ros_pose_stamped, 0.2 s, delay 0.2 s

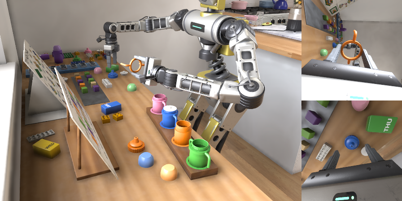R 415 -418 84, 1 0 -100, -61 -79 0, 80. L 430 32 200, 34 -94 2, -20 -5 98, 63. Base. Camera 821 1077 543, -37 -83 -42, -92 40 1
right_pose: {position: {x: 0.4147, y: -0.4176, z: 0.0838}, orientation: {x: -0.947, y: 0.321, z: -0.003, w: 0.000}}
right_gripper: {position: 0.0798}
left_pose: {position: {x: 0.4304, y: 0.0321, z: 0.2002}, orientation: {x: 0.697, y: 0.051, z: 0.197, w: 0.687}}
left_gripper: {position: 0.0627}
base: {forward: 0.0000, left: 0.0000, turn_left: 0.000}

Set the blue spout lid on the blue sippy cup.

right_pose: {position: {x: 0.4139, y: -0.4175, z: 0.0671}, orientation: {x: -0.947, y: 0.321, z: 0.001, w: 0.001}}
left_pose: {position: {x: 0.4304, y: 0.0320, z: 0.2001}, orientation: {x: 0.697, y: 0.050, z: 0.197, w: 0.687}}
left_gripper: {position: 0.0527}
